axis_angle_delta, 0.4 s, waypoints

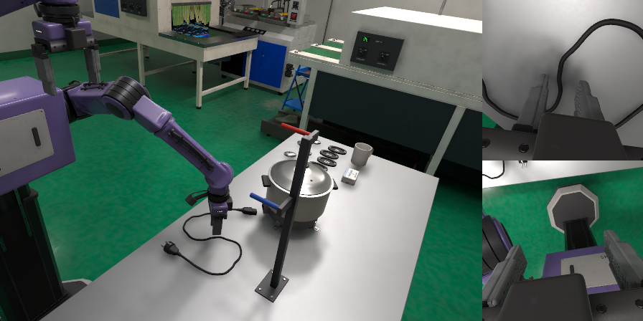R 354 52 559, 0 0 -100, 0 -100 0, 94. L 565 327 56, 0 0 -100, 67 -74 0, 34. Camera 985 -357 809, -39 76 -52, 86 51 9

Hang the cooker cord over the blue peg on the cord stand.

right position: 0.0 0.0 0.0
left position: -0.1 0.1 -3.8; rotation: -0.01 0.03 1.00 0.7; gripper: 3.0
